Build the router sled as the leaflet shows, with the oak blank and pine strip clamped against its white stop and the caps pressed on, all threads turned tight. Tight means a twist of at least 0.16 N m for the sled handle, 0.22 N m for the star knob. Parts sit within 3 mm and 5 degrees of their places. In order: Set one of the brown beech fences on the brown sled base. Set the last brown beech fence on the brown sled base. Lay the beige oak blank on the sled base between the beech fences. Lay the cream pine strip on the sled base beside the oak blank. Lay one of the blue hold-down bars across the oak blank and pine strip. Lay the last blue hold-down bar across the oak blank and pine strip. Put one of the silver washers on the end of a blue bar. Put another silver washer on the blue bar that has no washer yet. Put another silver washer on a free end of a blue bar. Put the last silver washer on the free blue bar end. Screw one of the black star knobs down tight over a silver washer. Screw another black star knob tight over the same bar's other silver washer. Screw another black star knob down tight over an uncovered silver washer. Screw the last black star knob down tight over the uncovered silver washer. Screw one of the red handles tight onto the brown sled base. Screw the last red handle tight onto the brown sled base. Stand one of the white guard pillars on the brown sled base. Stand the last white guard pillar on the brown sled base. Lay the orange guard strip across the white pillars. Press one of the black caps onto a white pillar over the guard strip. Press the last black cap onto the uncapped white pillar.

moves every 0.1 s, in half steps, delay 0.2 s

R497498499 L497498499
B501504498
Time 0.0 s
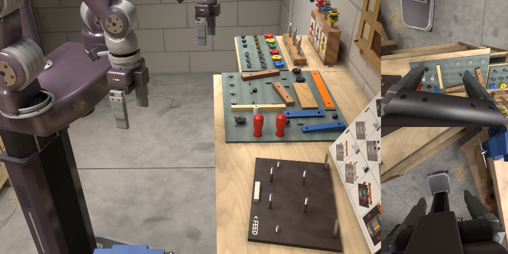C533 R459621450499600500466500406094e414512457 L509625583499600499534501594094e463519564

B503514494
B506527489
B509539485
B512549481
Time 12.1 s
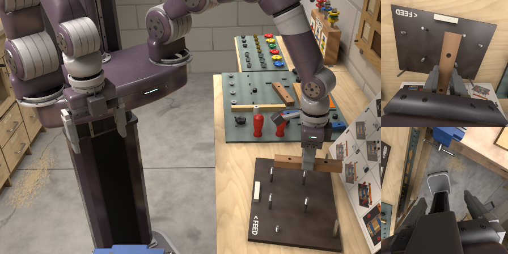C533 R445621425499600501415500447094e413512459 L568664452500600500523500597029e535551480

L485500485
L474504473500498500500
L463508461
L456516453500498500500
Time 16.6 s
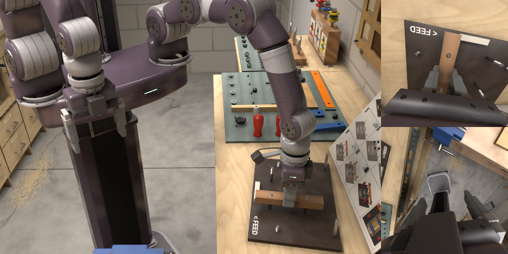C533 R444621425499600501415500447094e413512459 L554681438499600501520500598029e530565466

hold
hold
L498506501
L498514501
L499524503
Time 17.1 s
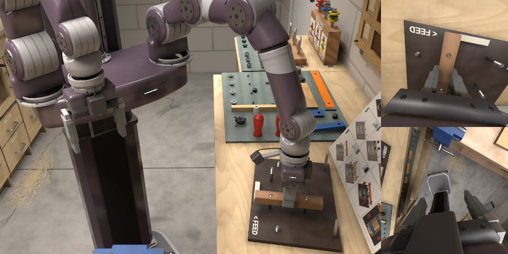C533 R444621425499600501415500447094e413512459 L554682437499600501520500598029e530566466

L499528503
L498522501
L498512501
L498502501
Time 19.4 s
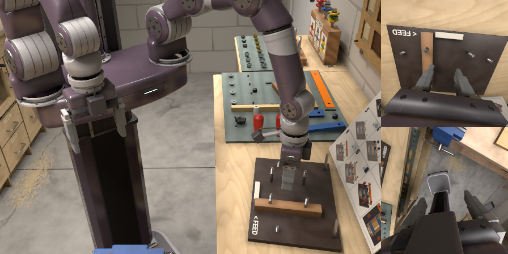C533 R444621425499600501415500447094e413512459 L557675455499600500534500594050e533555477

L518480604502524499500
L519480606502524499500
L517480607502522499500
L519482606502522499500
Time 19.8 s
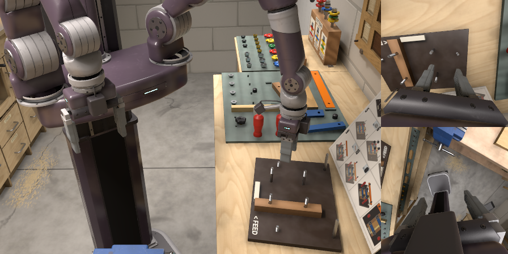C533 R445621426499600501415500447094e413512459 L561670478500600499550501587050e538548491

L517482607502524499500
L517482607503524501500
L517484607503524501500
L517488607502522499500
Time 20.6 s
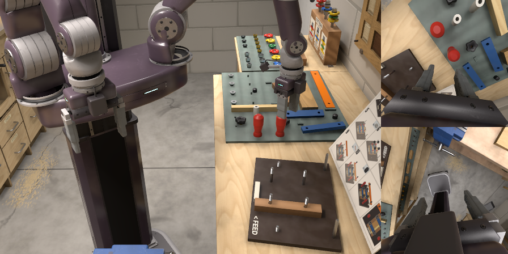C533 R445621426499600501415500447094e413512459 L570665523500600499576501564050e543543524

L516506608503524501500
L517512607502522499500
L517514607502522499500
L516518605503524501500
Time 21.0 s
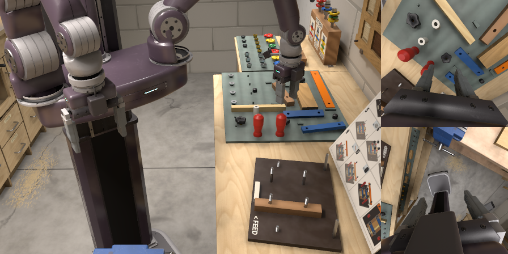C533 R445621426499600501415500447094e413512459 L574666546500600499587501550050e544546539

L516520605504524500500
L516518605504522498500
L517518607502522499500
L518520604502522499500
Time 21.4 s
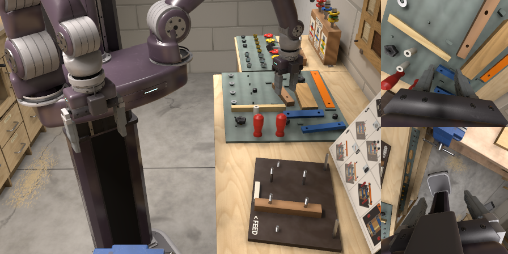C533 R445620426499600501415500447094e413512459 L578670568500600499594501534050e544554553

L516518596502522499500
L513514582502518499500
L509510559504512498500
L507506537504508498500
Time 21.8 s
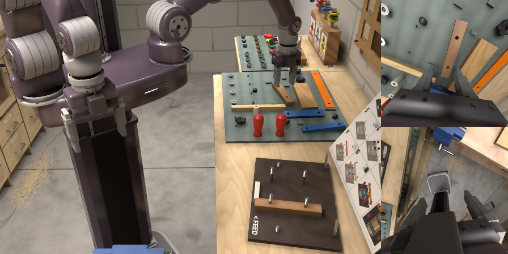C533 R445620426499600501415500447094e413512459 L582675589499600499598501519050e543564564

L502502517
hold
hold
L497498499500500500500
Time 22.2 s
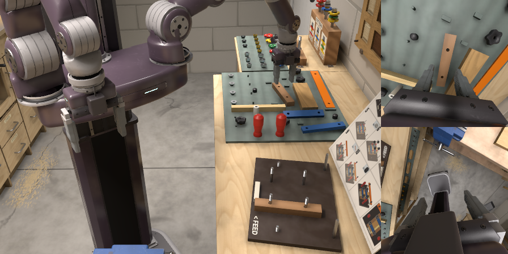C533 R444620426499600501415500447094e413512459 L583676594500600500599500516050e543567567

hold
hold
hold
hold
L499498498
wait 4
L499508498
L500522500
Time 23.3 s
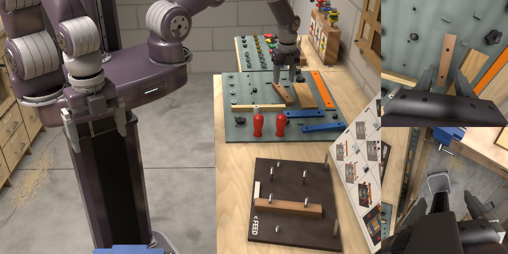C533 R444620426499600501415499447094e413512459 L583676594500600500599500516050e543567567

L500538500
L500548500
L499544498500500500500
L499534498
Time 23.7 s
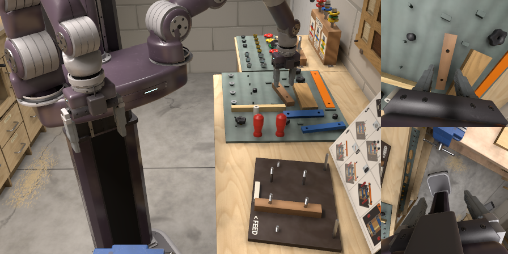C533 R444620426499600501415500447094e413512459 L583682594500600500599500516050e544575567

L497522499
L497510499
L497504499
hold
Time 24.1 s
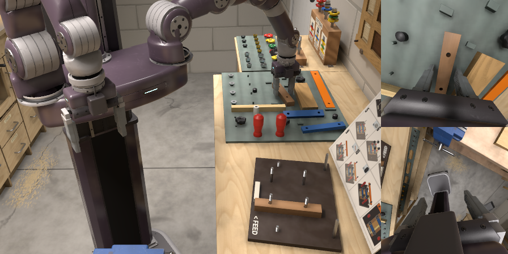C533 R445620426499600501415499447094e413512459 L583689594500600500599501516050e545580568

hold
L499496498500500500460
L499496498500500500460
L499498498500500500460
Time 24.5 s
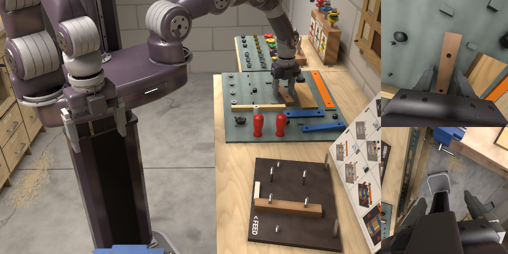C533 R444620426499600501415499447094e413512459 L583690594500600500599500516050e545580568

L497498499500500500490
L497498499500500500490
L497498499500500500490
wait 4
L500490500
L499480498
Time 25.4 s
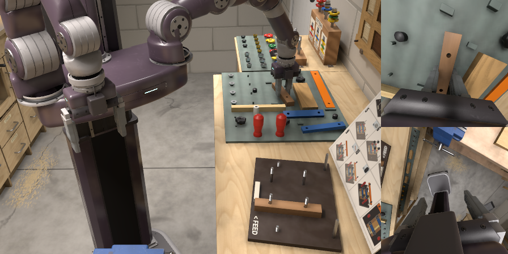C533 R444620426499600501415499447094e413512459 L583690594499600500599501516029e545580568

L497464495
L495450487500498500500
L493448467500492500500
L488452445500486500500
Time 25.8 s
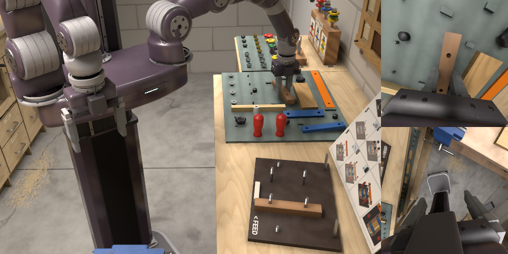C533 R445620426499600501415499447094e413512459 L583684593500600500599500516029e544573567

L485460422500480500500
L482468405498476501500
L480472397498472501500
L479472395500472500500
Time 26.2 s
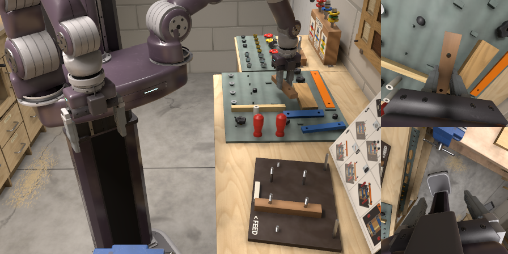C533 R444620426499600500415499447094e413512459 L581675580500600501596500528029e544559558

L478472393500472500500
L478472393497472499500
L478472393497472499500
L480474392498472501500
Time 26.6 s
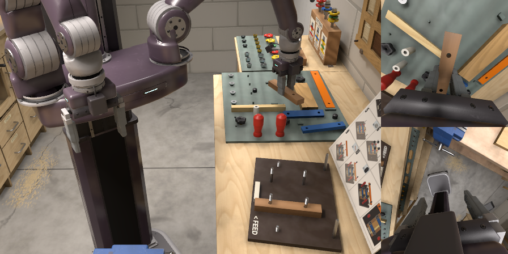C533 R445621426499600501415499447094e413512459 L577669557501600502588499548029e544549544

Re500502500 L478480393498472501500e502472433
L479484391498472501500
L477492392496472502500
L477496392497472499500
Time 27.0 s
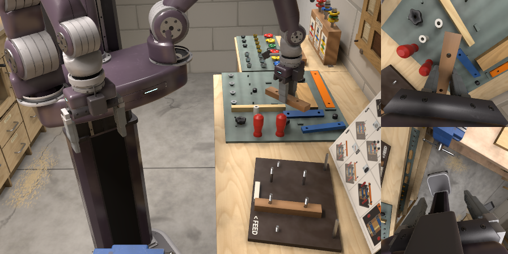C533 R444621426499600501415499447094e413512459 L572664534500600502576499565029e543542528

L479500391497472499500
L479502391497472499500
L476504390498470501500
L477508392498470501500
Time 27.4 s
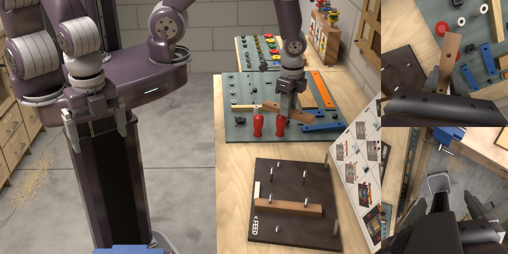C533 R445621426499600501415499447094e413512459 L568664511500600502560499580029e541542512

L477512392497472499500
L477514392496472500500
L475516393496472502500
L478516398498472501500
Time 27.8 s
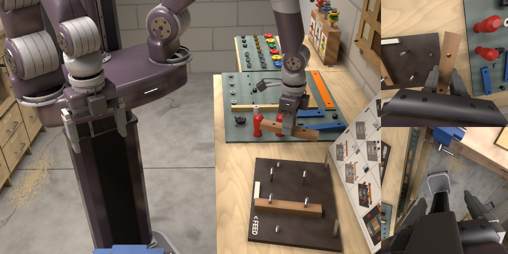C533 R445621425499600501415499447094e413512459 L564666488500600502542498591029e538545496

L483518416497478499500
L485522435497484499500
L491520462497490499500
L495514482
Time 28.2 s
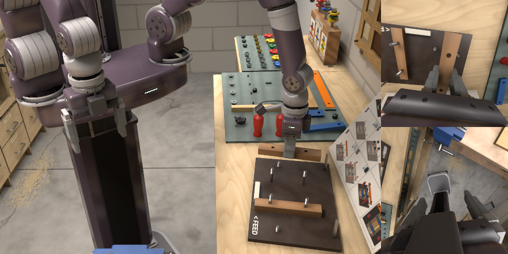C533 R445621425499600501415499447094e413512459 L560670468500600501524499597029e536550484

L497508495500498500500
hold
hold
hold
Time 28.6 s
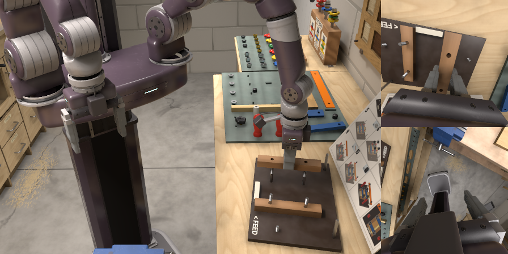C533 R445621426499600501415499447094e413512459 L559673464500600501521499598029e536552482

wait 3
L498498501
L498500501498500501500
L500502500
L500506500
L498510501
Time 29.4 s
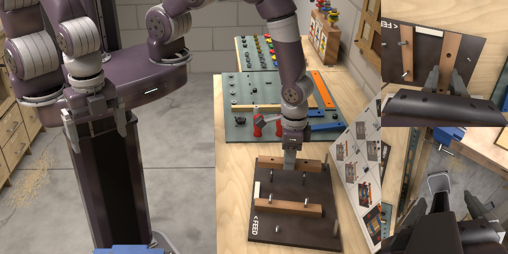C533 R445621425499600501415500447094e413512459 L559674464499600501521500598029e536553482

L498512501
L498510501
L498508501
hold
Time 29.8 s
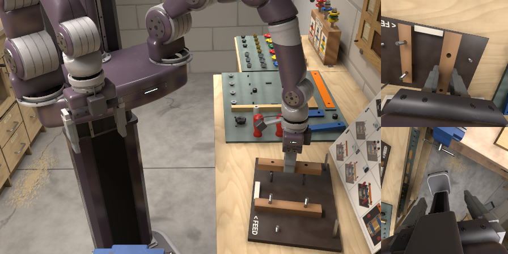C533 R445621425499600501415500447094e413512459 L560676464499600501521500598029e537555481

hold
hold
L496504502
L496512502
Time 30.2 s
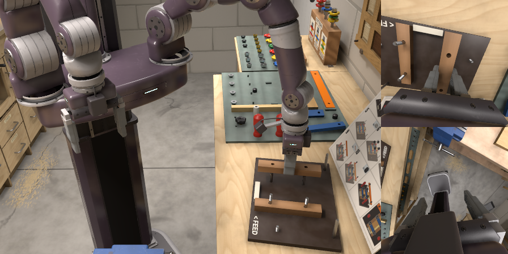C533 R445621426499600501415500447094e413512459 L560677464499600500521500598029e537556481

L498514501
L500510500
L498506501
L496502502
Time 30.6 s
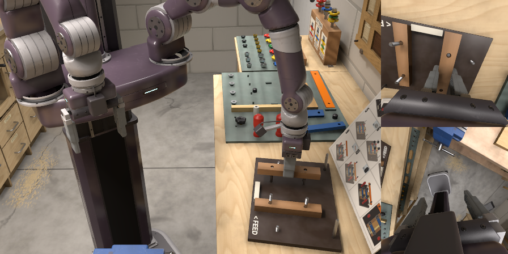C533 R445621425499600501415500447094e413512459 L559681464499600501521500598029e538559481

L496498500
L497498499
L500498500
L501498502
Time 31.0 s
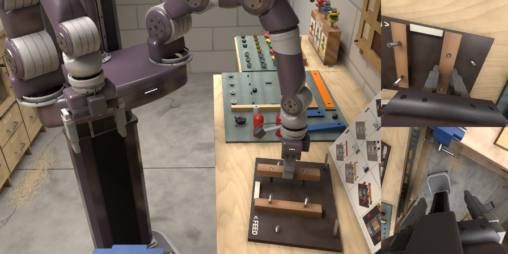C533 R445621426499600501415500447094e413512459 L559681464499600501521500598029e538559480

L498500501
hold
hold
L498498501
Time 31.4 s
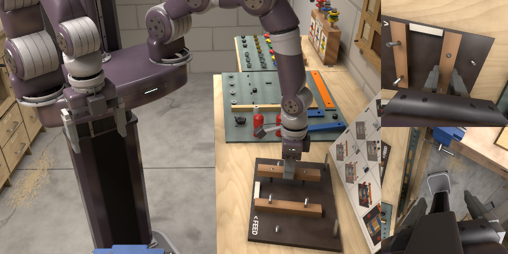C533 R445621426499600501415500447094e413512459 L559682464499600500521500598029e538559480

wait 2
L498506501
L498514501
L496524502
L496528502
L497522499
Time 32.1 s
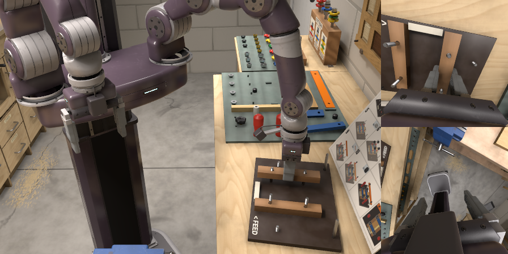C533 R445621426499600501415500447094e413512459 L559684464499600501521500598029e539563480

L497512499
hold
L498498501
hold
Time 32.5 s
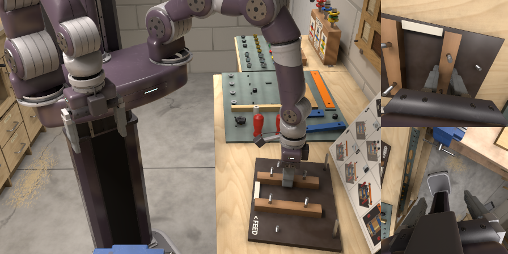C533 R445621426499600501415499447094e413512459 L559689464499600501521500598029e540566479

hold
L498498501498498501517
hold
hold
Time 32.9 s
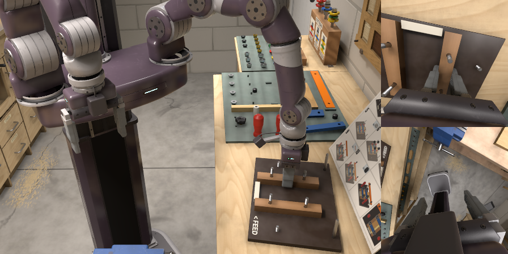C533 R445621425499600501415500447094e413512459 L559689464499600500520500598044e540566479

hold
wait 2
L498490501
L500480504500502500500
L505466518500506500500
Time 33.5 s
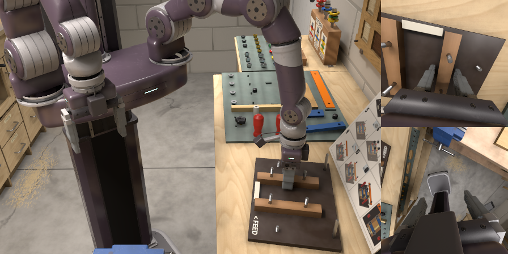C533 R445621425499600501415500447094e413512459 L559688464499600500520500598046e540565480

L514454533501510497532
L525456555501516497500
L536466574500522500500
L544478588500528500500
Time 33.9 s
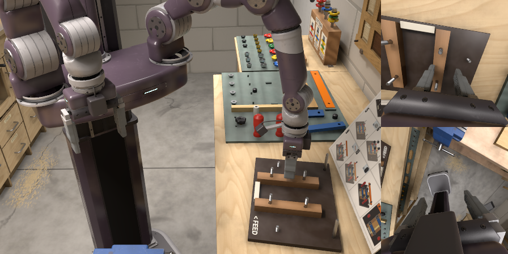C533 R444621425499600501415500447094e413512459 L563680471500600500527500596078e541557486

L547486595502532499500
L548488599502536499500
L546488600502538499500
L545490599502538499500
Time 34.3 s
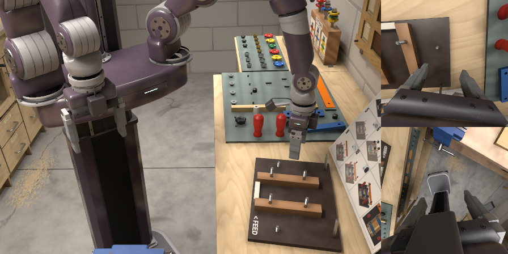C533 R445621426499600501415500447094e413512459 L573676491499600499549501587078e546555501

L544492601504540498500
L542494602504542498500
L542494602502544499500
L540496601502544499500
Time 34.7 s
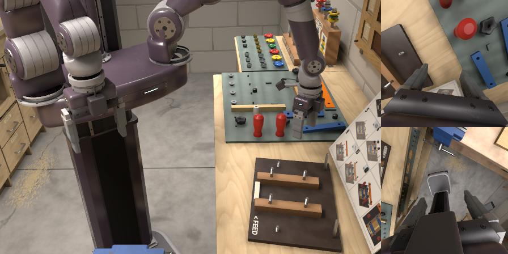C533 R445621426499600501415500447094e413512459 L583675512500600499573501568078e550555516

L538496602502546499500
L536498603502546499500
L535500606504546498500
L534502604504546498500
